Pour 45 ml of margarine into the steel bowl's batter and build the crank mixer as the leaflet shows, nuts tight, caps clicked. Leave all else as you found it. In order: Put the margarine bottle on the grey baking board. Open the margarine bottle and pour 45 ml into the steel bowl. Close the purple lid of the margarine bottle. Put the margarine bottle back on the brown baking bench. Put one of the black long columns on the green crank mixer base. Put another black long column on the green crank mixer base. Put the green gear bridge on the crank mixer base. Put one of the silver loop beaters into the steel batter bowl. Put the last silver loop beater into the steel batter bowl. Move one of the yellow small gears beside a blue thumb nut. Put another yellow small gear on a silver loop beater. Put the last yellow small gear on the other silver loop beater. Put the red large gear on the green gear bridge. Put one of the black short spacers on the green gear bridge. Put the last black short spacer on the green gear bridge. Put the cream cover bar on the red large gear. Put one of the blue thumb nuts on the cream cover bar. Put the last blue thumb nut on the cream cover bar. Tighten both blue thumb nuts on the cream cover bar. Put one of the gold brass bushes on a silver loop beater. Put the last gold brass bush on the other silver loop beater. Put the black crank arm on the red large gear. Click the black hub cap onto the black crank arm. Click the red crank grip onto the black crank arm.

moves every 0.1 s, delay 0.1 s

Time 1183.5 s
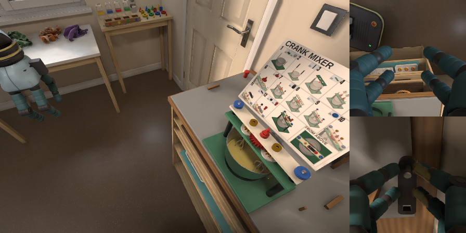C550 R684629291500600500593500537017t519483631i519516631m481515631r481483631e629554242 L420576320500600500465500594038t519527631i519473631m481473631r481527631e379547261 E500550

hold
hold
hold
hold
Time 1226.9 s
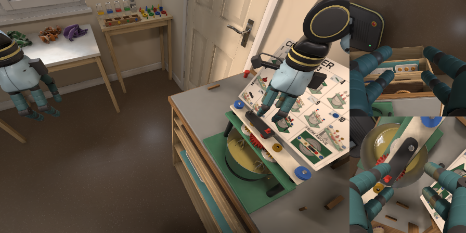C550 R565580323500600501541499591040t519472631i519528632m481528631r481472631e618543271 L420576320500600500465500594038t519527631i519473631m481473631r481527631e380547260 E500550

R507500498500478500500
R507499498500477500500
R507499498500478500500
R507499497500478499500e502498496
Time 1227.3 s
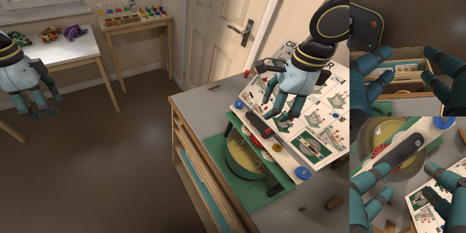C550 R567580323499600501517499599040t519472631i519528632m481528631r481472631e619544269 L420576320500600500465500594038t519527631i519473631m481473631r481527631e380547260 E500550

R506500497500478499500
R506499497500478500500
R506499498500478500500
R507499498500478500500
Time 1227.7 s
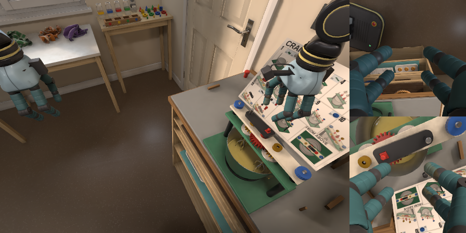C550 R569579323500600501489499599040t519472631i519528632m481528631r481472631e620544268 L420576320500600500465500594038t519527631i519473631m481473631r481527631e380547260 E500550

R507500498500478500500
R507500498500478500500
R507499498500478499500
R507499497500478499500
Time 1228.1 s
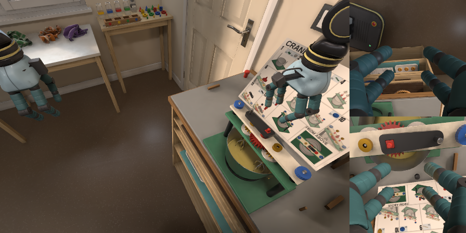C550 R572579322500600501459499591040t519472631i519528632m481528631r481472631e621545266 L420576320500600500465500594038t519527631i519473631m481473631r481527631e380547260 E500550

R506499497500478500500
R506499498500478500500
R506499498500478500500
R507499498500478499500
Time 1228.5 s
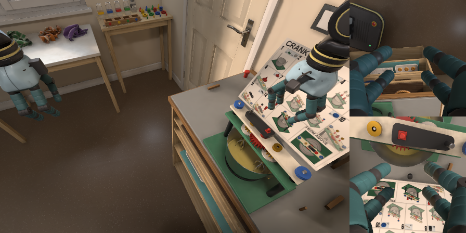C550 R574579322500600501438499579040t519472631i519528632m481528631r481472631e622545265 L420576320500600500465500594038t519527631i519473631m481473631r481527631e380547260 E500550

R506500498500481500500
R505500498500485500500
R503500498500490500500
hold
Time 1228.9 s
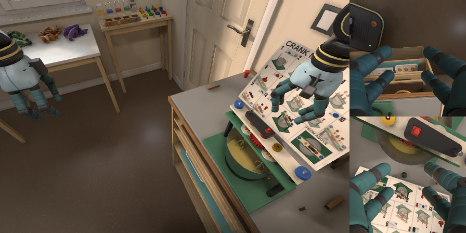C550 R576579322499600501423499564040t519472631i519528632m481528631r481472631e622546264 L420576320500600500465500594038t519527631i519473631m481473631r481527631e380547260 E500550

hold
hold
hold
R500499499
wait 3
B501501498
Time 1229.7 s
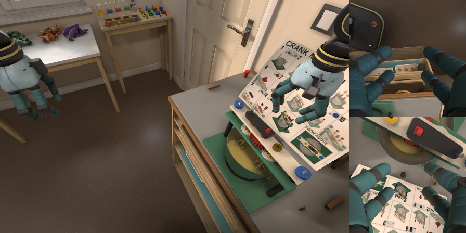C550 R576579322500600501423499564040t519472631i519528632m481528631r481472631e622546264 L420576320500600500465500594038t519527631i519473631m481473631r481527631e380547260 E500550

B502503491
B505506482
B507509473
B509511465
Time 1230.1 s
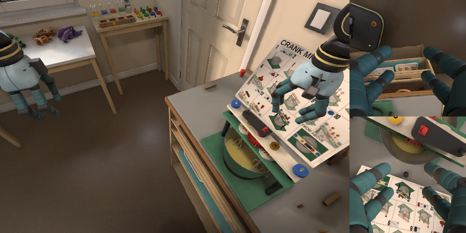C550 R577580322500600501426499567040t519472631i519528632m481528631r481472631e621546263 L421577327500600500469500595038t519527631i519473631m481473631r481527631e378548267 E500550

B512513457
B514516450
B516518443
B517520436
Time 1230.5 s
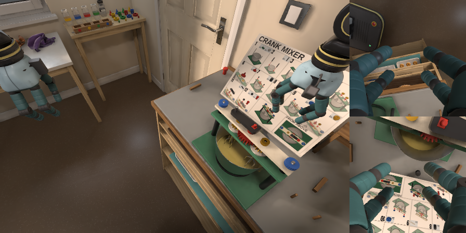C550 R578579319500600501426499568040t519472631i519528632m481528631r481472631e621546260 L422577327500600500471500596038t519527631i519473631m481473631r481527631e378548269 E500550

B519521431
B520522427
B522523424
B522524421
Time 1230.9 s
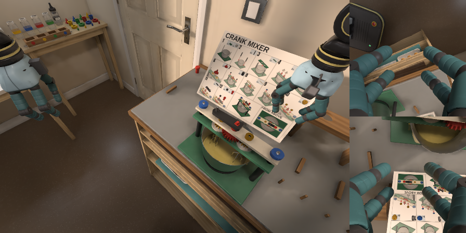C550 R582579319500600501428499570040t519472631i519528632m481528631r481472631e623545261 L426576331500600500473500596038t519527631i519473631m481473631r481527631e381547270 E500550

B523525420
B523525419
B523525419
B522524421
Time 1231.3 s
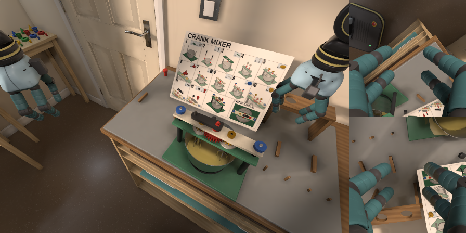C550 R580580316500600501430499571040t519472631i519528632m481528631r481472631e620547257 L424577330500600500475500597038t519527631i519473631m481473631r481527631e378548270 E500550

B521523424
B520522427
B519521431
B518520436
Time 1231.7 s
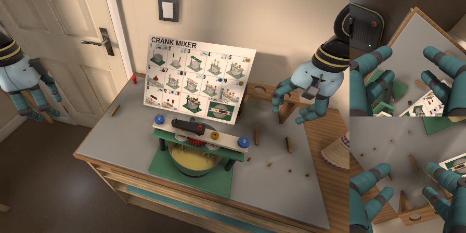C550 R573576319500600501427499568040t519472631i519528632m481528631r481472631e616543259 L418574328500600500471500596038t519527631i519473631m481473631r481527631e373545271 E500550

B516518442
B514516449
B512514457
B509512464
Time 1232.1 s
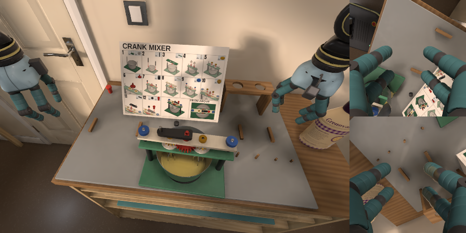C549 R574579325500600501425499566040t519472631i519528632m481528631r481472631e618546266 L418577328500600500468500595038t519527631i519473631m481473631r481527631e376547270 E500550

B507509472
B505506481
B503503491
hold
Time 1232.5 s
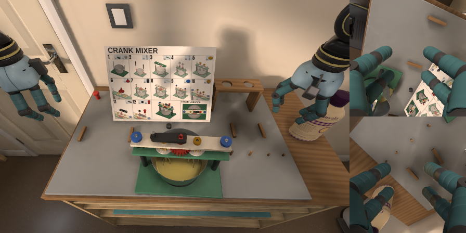C550 R574580321500600501424499565040t519472631i519528632m481528631r481472631e619547263 L418577323500600500467500594038t519527631i519473631m481473631r481527631e377548264 E500550

hold
hold
hold
hold
